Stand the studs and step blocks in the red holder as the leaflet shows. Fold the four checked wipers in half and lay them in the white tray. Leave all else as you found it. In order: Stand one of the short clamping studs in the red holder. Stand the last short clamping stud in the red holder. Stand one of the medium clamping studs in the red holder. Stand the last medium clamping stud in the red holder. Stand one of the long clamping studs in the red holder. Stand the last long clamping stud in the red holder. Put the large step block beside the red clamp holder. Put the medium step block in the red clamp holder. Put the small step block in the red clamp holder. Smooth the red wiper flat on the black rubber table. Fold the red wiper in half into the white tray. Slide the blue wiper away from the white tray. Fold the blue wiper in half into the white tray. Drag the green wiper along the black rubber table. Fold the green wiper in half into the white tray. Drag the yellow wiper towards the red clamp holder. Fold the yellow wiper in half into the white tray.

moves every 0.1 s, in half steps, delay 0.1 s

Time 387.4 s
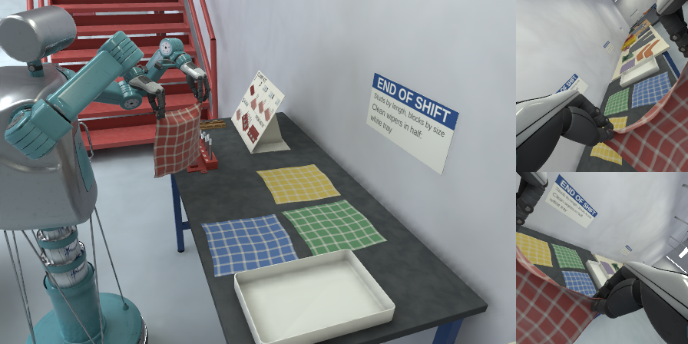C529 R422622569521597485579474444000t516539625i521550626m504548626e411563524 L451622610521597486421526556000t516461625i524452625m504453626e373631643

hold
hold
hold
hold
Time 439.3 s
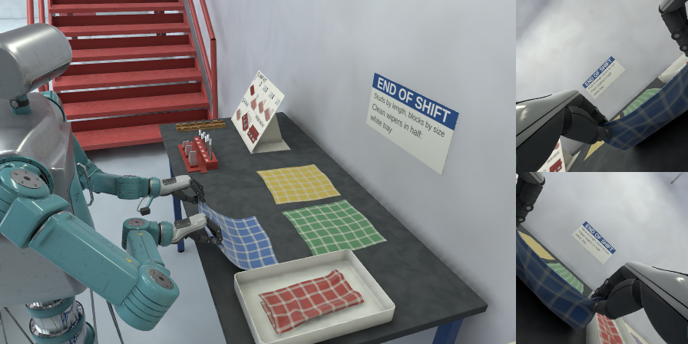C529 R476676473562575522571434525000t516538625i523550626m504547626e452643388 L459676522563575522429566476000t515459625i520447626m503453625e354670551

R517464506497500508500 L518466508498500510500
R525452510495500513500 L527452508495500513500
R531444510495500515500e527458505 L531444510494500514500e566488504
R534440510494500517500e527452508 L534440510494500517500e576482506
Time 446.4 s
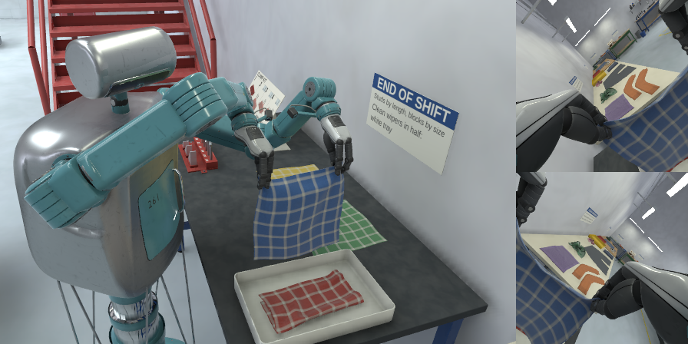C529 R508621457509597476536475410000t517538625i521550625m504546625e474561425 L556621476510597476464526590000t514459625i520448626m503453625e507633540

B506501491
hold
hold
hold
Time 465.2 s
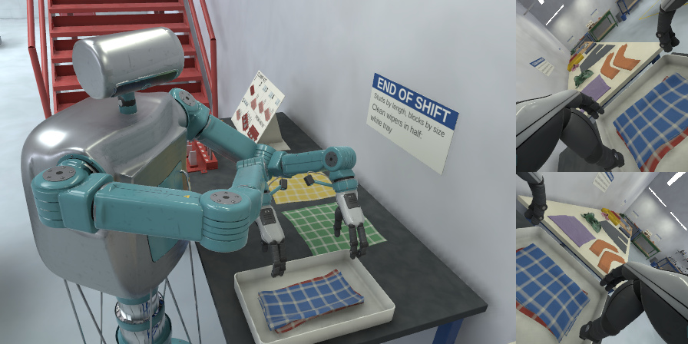C529 R513666442501600498533497406079t515500624i521593625m504593625e488605399 L562666460501600498467502594078t515500624i522407626m504406625e508644528

R500488500503500500500 L501486499
hold
hold
hold
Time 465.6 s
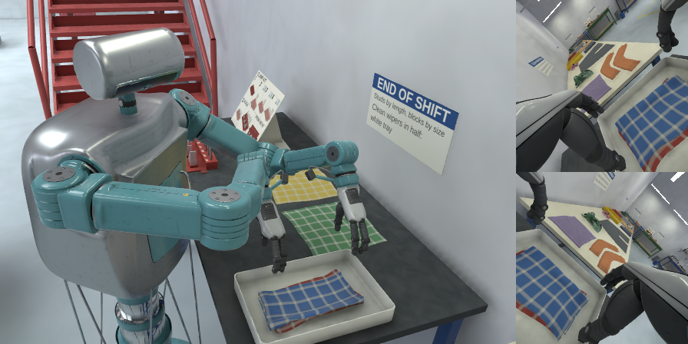C529 R513662442500600500533500406084t515497624i521596625m504595625e488603398 L562662459500600500467500594083t515503624i522405626m504404625e509643527

R504502496500496500500e499490496 L499502501500498500500
R507502490501492501500e498484489 L496502501501492501500
R512504481501486501500e497484479 L493504501501484501500
R518508472501480501500 L492508500501478501500
R523510466501472501500 L489512500501474501500
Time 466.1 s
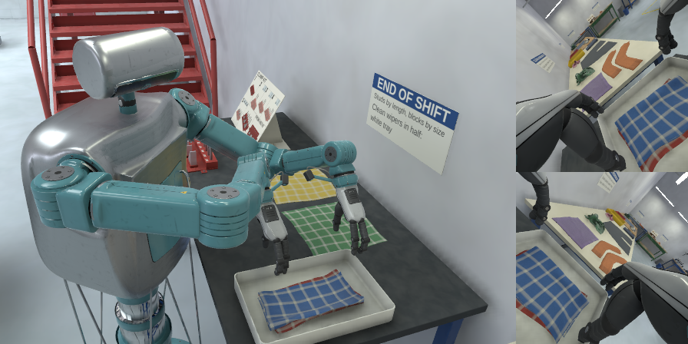C529 R514663441500600501538501408084t515497624i521596625m504595625e488601396 L562663460500600500462500592083t515503624i522405626m504404625e508643528

R526510460501468501500 L486510499501470501500
R527510459500468500500 L484512501501468501500
R527510459500468500500 L486510499501466501500
R527510459501466501500 L487512501501466501500
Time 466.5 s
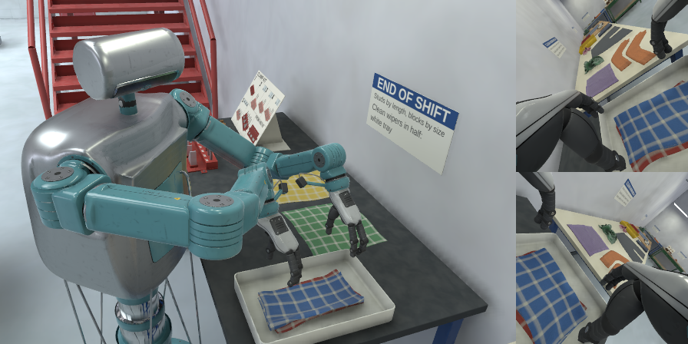C529 R520665433499600501557502418084t515497624i521596625m504595625e485599386 L559665460498600501443498582083t515503624i522405626m504404625e506648529

R527512459501466501500 L487510501501468501500
R527512459501468501500 L486512499501468501500
R529510460503468500500 L486512499501468501500
R529510460503468500500e474492454 L484512501501468501500
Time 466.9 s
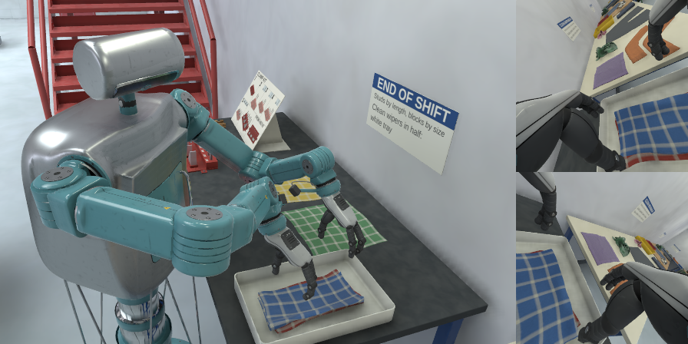C529 R525668424497600501575503434084t515497624i521596625m504596625e481599375 L556667460497600501425497566083t515503624i522405626m504404625e503651528

R527510459501468501500 L484510501501468501500
R527510459501468501500 L487512501503466503500
R527512462501468501500 L487512501504468502500
R524512464501470501500 L489510500503472500500
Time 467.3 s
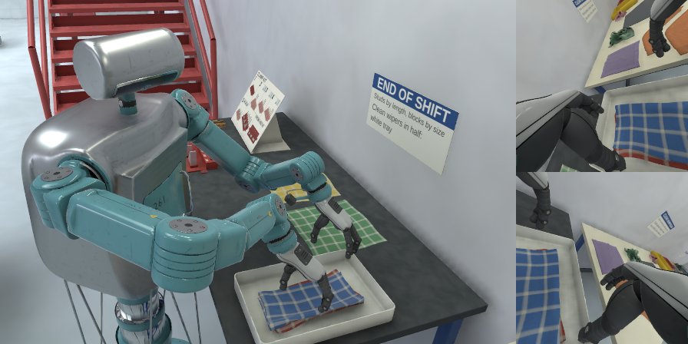C529 R531670416496600502589505454084t515497624i521596625m504596625e475598366 L553670460495600501411495546083t515503624i522405626m504404625e500654525

R520510468501474501500 L489508500501476501500
R515506478503482500500 L493506501501482501500
R509504486501490499500 L494504500500488500500
R505500493500496500500 L499502501500494500500
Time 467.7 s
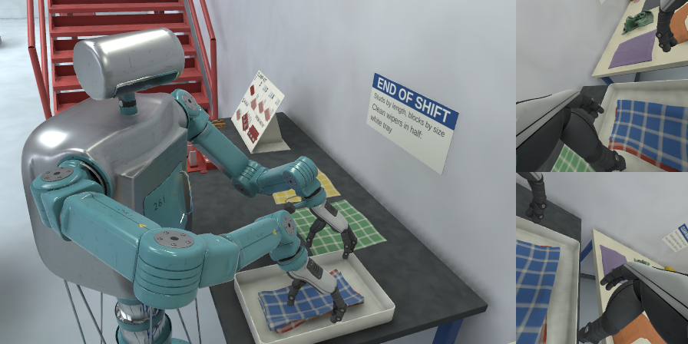C529 R535672409494600502596506471084t515497624i521596625m504596625e471599360 L551672460494600502405494529083t515503624i522405626m504404625e498656522

hold
L500500500
hold
hold
B499500503
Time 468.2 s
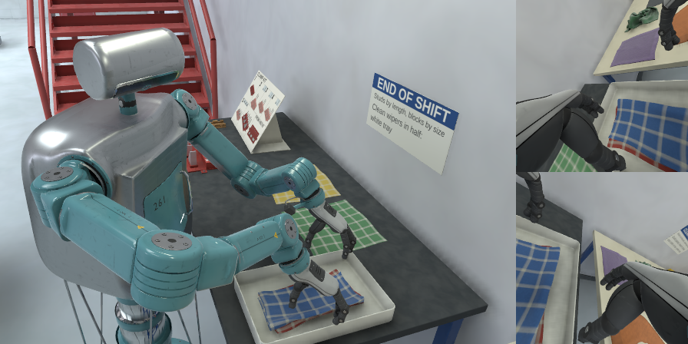C529 R536672408494600502596506473084t515497624i521596625m504596625e471599360 L550672460494600501404494527083t515503624i522405626m504404625e498657522

B495500512
B490499526
B485498539
B481498550
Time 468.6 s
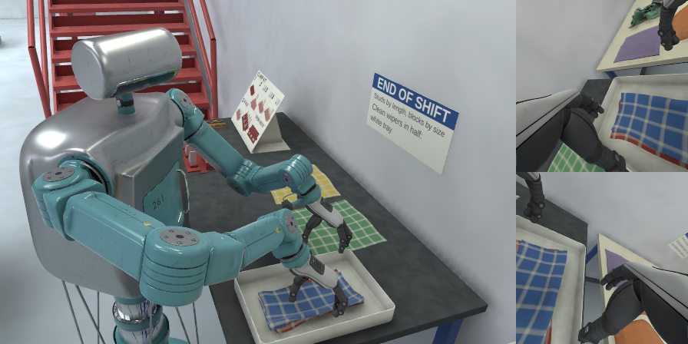C529 R536672418494600501598506480084t515497624i521596625m504596625e475599365 L547672470494600501402494520083t515503624i522405626m504404625e490656528

R500500500 B478497560
B475497568
B473496572
B473496574
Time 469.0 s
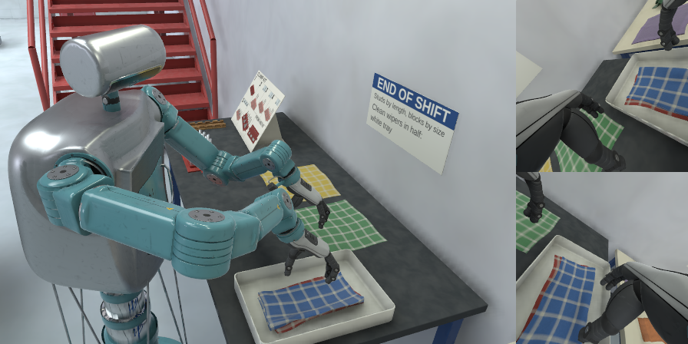C529 R535672440494600500600506497084t515497624i521596625m504596625e482599375 L536672494494600500400494503083t515503624i522405626m504404625e474657539

B473496574
B474496571
B476497565
B479497558
